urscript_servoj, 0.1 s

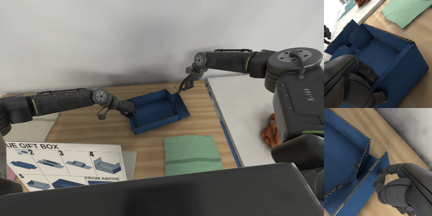R joints 88 34 -116 69 114 -58 13, 542 -187 113, -60 7 -79, 77 32 -55, 0, tips 28 66 79, 25 94 101, 4 34 54, -8 32 50, -18 31 46. L joints 78 46 -112 95 113 -34 -58, 459 132 63, 0 1 -100, -6 100 1, 3, tips 13 -32 104, 18 -48 105, 3 -46 105, -10 -44 101, -23 -43 91. Torso joints 771. Base. Head -6 57. Camera 122 -8 648, 54 -5 -84, -10 -99 0
servoj([1.5364, 0.5996, -2.0287, 1.2035, 1.9899, -1.0079, 0.2269]) # right
rq_move(255) # right
set_thumb([0.028, 0.066, 0.079]) # right
set_index([0.025, 0.094, 0.101]) # right
set_middle([0.004, 0.034, 0.054]) # right
set_ring([-0.008, 0.032, 0.050]) # right
set_little([-0.018, 0.031, 0.046]) # right
servoj([1.3545, 0.8080, -1.9551, 1.6569, 1.9744, -0.5883, -1.0203]) # left
rq_move(245) # left
set_thumb([0.013, -0.032, 0.104]) # left
set_index([0.018, -0.048, 0.105]) # left
set_middle([0.003, -0.046, 0.105]) # left
set_ring([-0.010, -0.044, 0.101]) # left
set_little([-0.023, -0.043, 0.091]) # left
set_torso([0.771])
set_base([0.000, 0.000, 0.0000])
set_head([-0.1006, 1.0006])

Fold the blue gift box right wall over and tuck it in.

servoj([1.5682, 0.6134, -2.0309, 1.2923, 1.9582, -0.9701, 0.3031]) # right
set_thumb([0.027, 0.066, 0.080]) # right
set_index([0.028, 0.095, 0.101]) # right
set_ring([-0.008, 0.032, 0.049]) # right
set_little([-0.018, 0.031, 0.047]) # right
servoj([1.3447, 0.8024, -1.9539, 1.6444, 1.9779, -0.5891, -1.0332]) # left
rq_move(255) # left
set_thumb([0.010, -0.066, 0.083]) # left
set_index([0.016, -0.024, 0.092]) # left
set_middle([0.004, -0.040, 0.102]) # left
set_ring([-0.009, -0.041, 0.099]) # left
set_little([-0.022, -0.042, 0.091]) # left
set_base([0.000, 0.000, 0.0002])
